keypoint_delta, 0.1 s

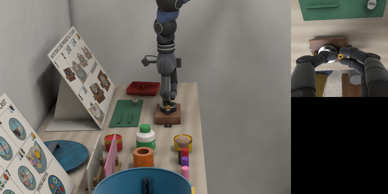R 51 607 1557, 1 100 0, 18 0 98, 2, tips 0 -15 158, 15 9 159, -15 11 159. Base. Camera 1459, -2 36 93, 100 5 0

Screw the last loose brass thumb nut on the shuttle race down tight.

R499500502494499505506499491t500509495i500494497m500493497 B500500500
